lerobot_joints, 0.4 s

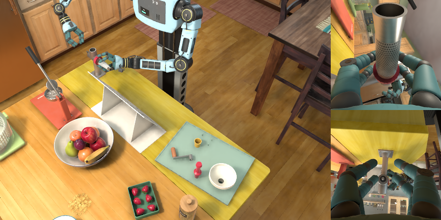R joints 41 96 -69 97 -37 61 -19, 384 -382 140, 15 69 -71, -99 13 -9, 30, tips 19 -23 131, 19 23 131, -19 23 131, -19 -23 131. L joints 20 13 -79 86 -102 -42 -64, 435 -146 140, 76 -61 23, -26 4 96, 15, tips 18 17 128, 19 -14 127, -19 -31 130, -19 32 131. Torso joints 856. Base. Camera 1296 966 1360, -51 -37 -77, -60 80 1
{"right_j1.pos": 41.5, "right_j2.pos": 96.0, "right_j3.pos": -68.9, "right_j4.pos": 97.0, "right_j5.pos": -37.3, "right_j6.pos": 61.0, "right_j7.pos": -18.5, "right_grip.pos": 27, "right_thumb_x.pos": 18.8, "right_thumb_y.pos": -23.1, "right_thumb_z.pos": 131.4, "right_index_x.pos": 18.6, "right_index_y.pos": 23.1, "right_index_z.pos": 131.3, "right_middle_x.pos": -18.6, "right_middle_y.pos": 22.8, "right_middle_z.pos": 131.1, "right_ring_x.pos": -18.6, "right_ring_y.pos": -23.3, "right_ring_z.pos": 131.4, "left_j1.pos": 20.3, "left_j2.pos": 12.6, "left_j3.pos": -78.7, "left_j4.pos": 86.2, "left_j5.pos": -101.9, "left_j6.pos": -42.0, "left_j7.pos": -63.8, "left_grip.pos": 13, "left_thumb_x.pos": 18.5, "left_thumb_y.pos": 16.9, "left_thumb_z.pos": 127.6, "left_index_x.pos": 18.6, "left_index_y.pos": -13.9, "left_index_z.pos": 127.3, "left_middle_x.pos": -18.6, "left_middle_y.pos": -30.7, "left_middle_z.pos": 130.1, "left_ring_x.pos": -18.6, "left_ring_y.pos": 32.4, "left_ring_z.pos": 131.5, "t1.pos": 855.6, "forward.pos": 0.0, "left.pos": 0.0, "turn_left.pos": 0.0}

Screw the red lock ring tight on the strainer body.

{"right_j1.pos": 41.5, "right_j2.pos": 95.9, "right_j3.pos": -68.9, "right_j4.pos": 96.9, "right_j5.pos": -37.3, "right_j6.pos": 61.1, "right_j7.pos": -18.5, "right_grip.pos": 27, "right_thumb_x.pos": 18.8, "right_thumb_y.pos": -23.2, "right_thumb_z.pos": 131.4, "right_index_x.pos": 18.6, "right_index_y.pos": 23.5, "right_index_z.pos": 131.2, "right_middle_x.pos": -18.6, "right_middle_y.pos": 22.9, "right_middle_z.pos": 131.0, "right_ring_x.pos": -18.6, "right_ring_y.pos": -23.4, "right_ring_z.pos": 131.4, "left_j1.pos": 20.3, "left_j2.pos": 12.3, "left_j3.pos": -79.0, "left_j4.pos": 85.6, "left_j5.pos": -102.8, "left_j6.pos": -43.1, "left_j7.pos": -63.4, "left_grip.pos": 26, "left_thumb_x.pos": 19.2, "left_thumb_y.pos": 27.0, "left_thumb_z.pos": 128.8, "left_index_x.pos": 18.6, "left_index_y.pos": -25.3, "left_index_z.pos": 128.7, "left_middle_x.pos": -18.6, "left_middle_y.pos": -38.9, "left_middle_z.pos": 130.6, "left_ring_x.pos": -18.6, "left_ring_y.pos": 40.4, "left_ring_z.pos": 131.5, "t1.pos": 855.7, "forward.pos": 0.0, "left.pos": 0.0, "turn_left.pos": 0.0}
